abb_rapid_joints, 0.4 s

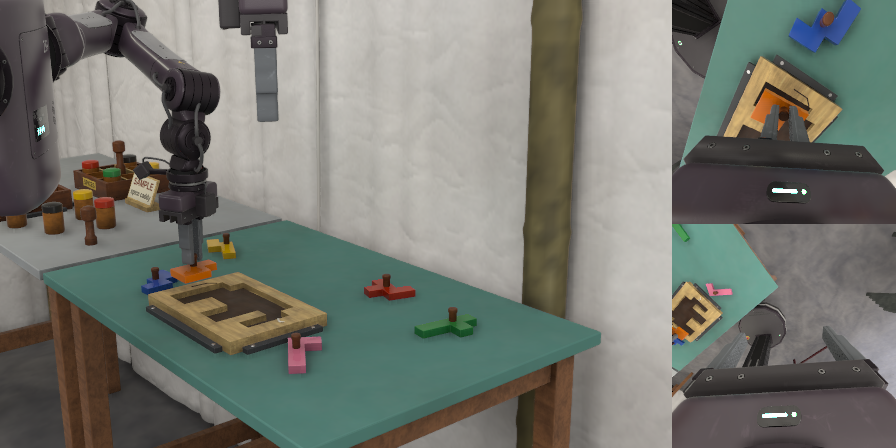R joints -13 146 32 104 -80 54 132, 430 -274 432, 0 0 -100, 0 -100 0, 110. L joints 105 74 -126 135 -73 -13 117, 297 280 90, -1 2 -100, 52 86 2, 14. Torso joints 751. Base. Camera 418 -1254 573, 8 96 -27, 100 -9 -2
T_ROB_R: MoveAbsJ [-13.1,146.2,32.4,103.7,-80.4,54.1,132.3], vmax, fine, tool0;
T_ROB_R: g_MoveTo 110.0;
T_ROB_L: MoveAbsJ [104.8,74.2,-126.1,135.3,-73.0,-12.9,117.0], vmax, fine, tool0;
T_ROB_L: g_MoveTo 13.7;
Set_torso [751.5];
Set_base [0.0,0.0,0.0];

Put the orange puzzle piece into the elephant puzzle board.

T_ROB_R: MoveAbsJ [-13.0,146.4,32.4,103.5,-80.5,54.3,132.2], vmax, fine, tool0;
T_ROB_L: MoveAbsJ [99.5,75.2,-126.0,133.9,-68.1,-16.8,112.9], vmax, fine, tool0;
T_ROB_L: g_MoveTo 0.0;
Set_torso [750.0];
Set_base [-0.1,0.1,0.0];
